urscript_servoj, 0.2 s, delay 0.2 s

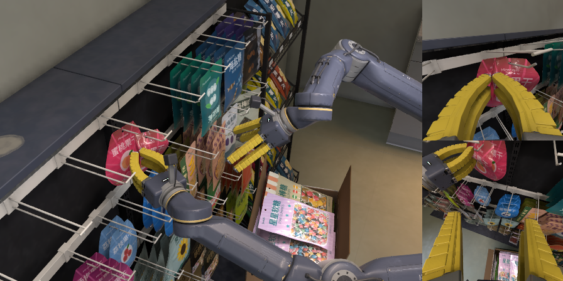R joints 116 9 -92 85 -143 95 -127, 729 67 1365, 79 6 -62, 0 -100 -9, 110. L joints 86 20 -52 41 -64 38 -73, 963 153 1386, 72 -68 9, -68 -73 -4, 0. Camera 637 995 2135, 13 -77 -62, -99 -16 -1
servoj([2.0298, 0.1519, -1.5975, 1.4834, -2.4946, 1.6616, -2.2094]) # right
rq_move(0) # right
servoj([1.5031, 0.3507, -0.9119, 0.7087, -1.1130, 0.6563, -1.2709]) # left
rq_move(255) # left

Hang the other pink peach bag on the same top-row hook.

rq_move(188) # left
